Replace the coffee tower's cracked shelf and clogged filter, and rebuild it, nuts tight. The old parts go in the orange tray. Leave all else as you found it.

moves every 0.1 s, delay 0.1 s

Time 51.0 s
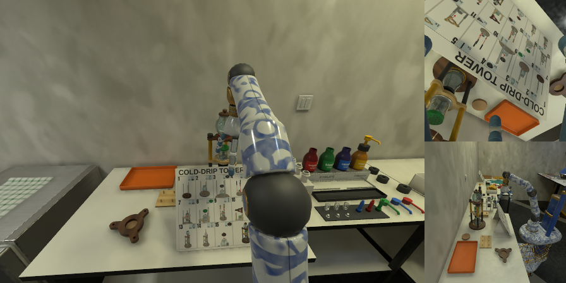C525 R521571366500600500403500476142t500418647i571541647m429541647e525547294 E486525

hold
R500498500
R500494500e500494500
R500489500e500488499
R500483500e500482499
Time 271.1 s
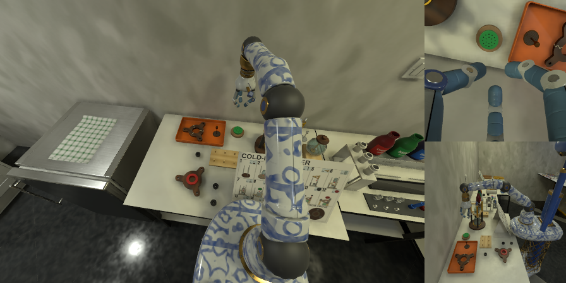C553 R537629403500600500409500542026t500480646i518511647m482510646e539564322 E508553

B500449500
B500455500
B500464500
B500474500
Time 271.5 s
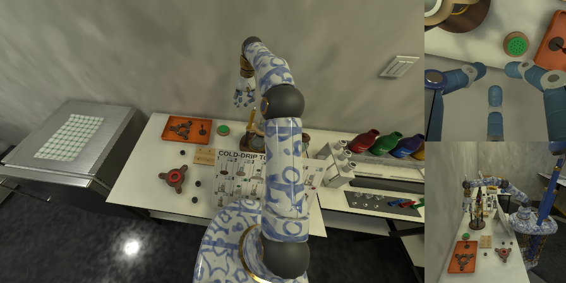C553 R537629403500600500409500542026t500480646i518511647m482510646e540564322 E508553

B500486500
hold
hold
hold
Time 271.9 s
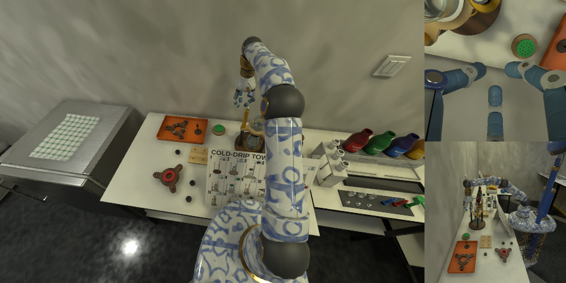C553 R537629403500600500409500542026t500480646i518511647m482510646e543564322 E508553

hold
hold
hold
R500493499500499500500
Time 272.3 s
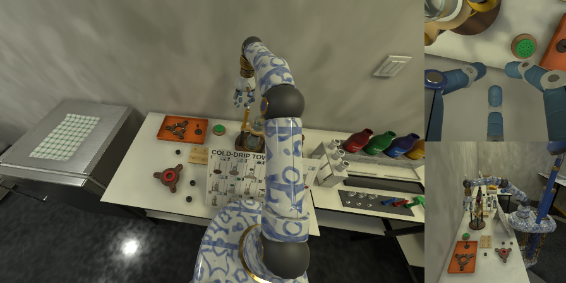C553 R537629403500600500409500542026t500480646i518511647m482510646e543564322 E508553

R502485498500498500500
R505474495500497499500
R511465491500496499500
R519463485501494499500
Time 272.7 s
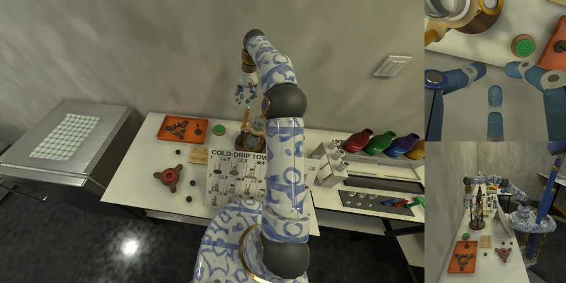C553 R538623402500600500408501539026t500480646i518511647m482510646e543563320 E508553

R528465480501494499500
R537473477500494499500
R545482478500493499500
R550493481500493499500
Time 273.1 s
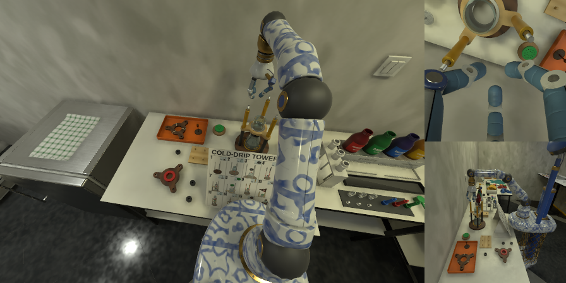C553 R552608394502600501405501530026t500480646i518511647m482510646e548554312 E508553

R553501485499493499500
R553510492499493499500
R553518498500493498500
R550525503501493498500
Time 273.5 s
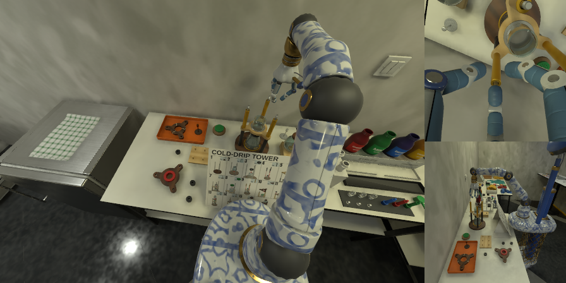C553 R574610388503600501402502520026t500480646i518511647m482510646e556550307 E508553

R547530507501493498500
R543534511500493498500
R539537513500494498500
R535541515501494499500
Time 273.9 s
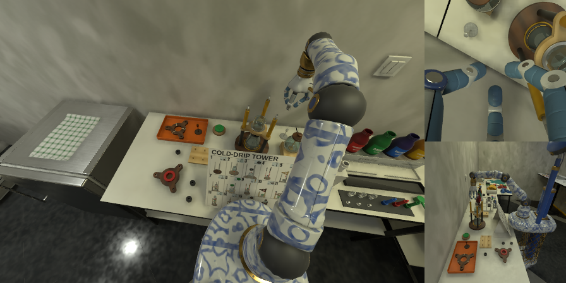C553 R593623391505600501401504510026t500480646i518511647m482510646e565557311 E508553

R531544516501493499500
R527547516500493499500
R523549516500493499500
R519551515501493499500
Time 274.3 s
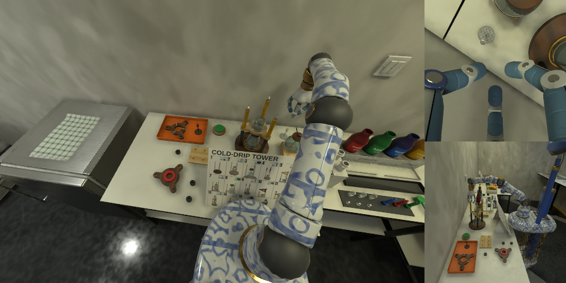C553 R605640397505600502400505501026t500480646i518511647m482510646e573571319 E508553

R514552512501493499500
R509550509500494499500
R505545506500495499500
R502534504500496499500
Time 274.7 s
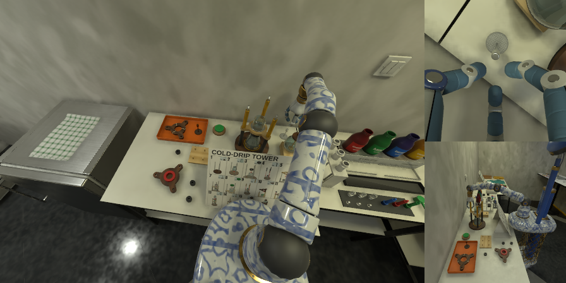C553 R612664402505600502401506490026t500480646i518511647m482510646e577587326 E508553

R501520501
R500509500501499500500
hold
hold
